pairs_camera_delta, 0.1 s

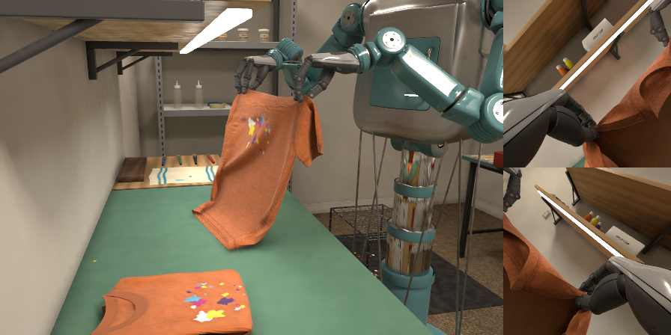R -20 -219 1158, -40 90 -14, -64 -39 -66, 0, tips 16 36 125, 22 51 126, 4 51 125. L 112 -159 915, -52 85 9, 82 48 31, 0, tips 16 -37 125, 21 -52 126, 5 -49 125. Base. Camera 414, 0 -97 -24

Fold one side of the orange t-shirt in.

R: position x=-2 y=-20 z=-2 rotation rx=-1.5 ry=-0.8 rz=+1.3 thumb thumb_x=+3 thumb_y=+33 thumb_z=-15 index index_x=-4 index_y=-21 index_z=-10 middle middle_x=+2 middle_y=-10 middle_z=-5 | L: position x=+1 y=-21 z=-1 rotation rx=-0.5 ry=-1.0 rz=+1.8 thumb thumb_x=+3 thumb_y=-32 thumb_z=-15 index index_x=-1 index_y=+21 index_z=-10 middle middle_x=+0 middle_y=+10 middle_z=-6 | base forward=+0 left=+0 turn_left=+0.0
